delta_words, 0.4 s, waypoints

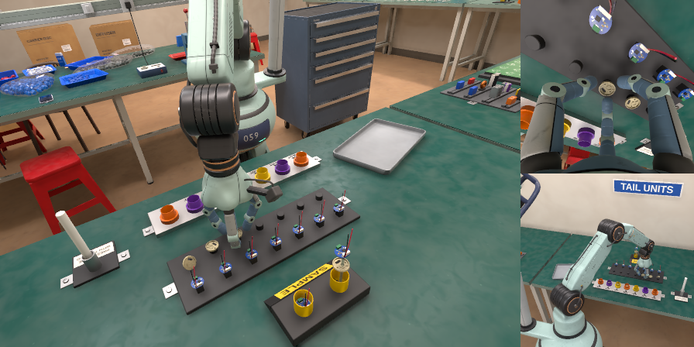R -86 409 395, 0 100 -1, -81 0 -59, 33, tips 0 -25 147, 21 12 147, -21 12 147. Base. Camera 439, -5 57 82, 100 9 0

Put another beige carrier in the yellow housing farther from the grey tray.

R right 0 close 12t500507500i493496500m505497500 B500500500
